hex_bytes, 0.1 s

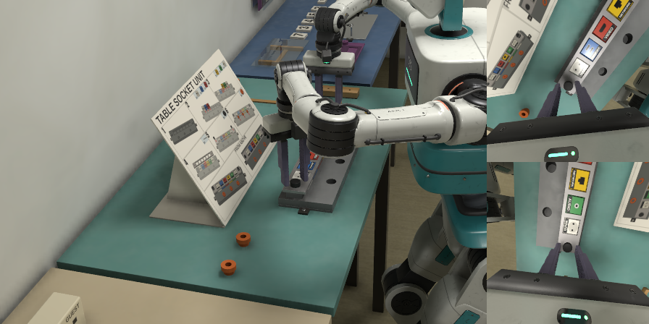R 176 891 1823, 0 100 0, -95 0 30, 37. L 62 892 1484, 0 100 0, 93 0 37, 37. Base. Camera 965, -3 49 87, 100 7 0

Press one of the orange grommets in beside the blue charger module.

7608B17988037B3795AE378473F79F8017FE6D1A9C800800800
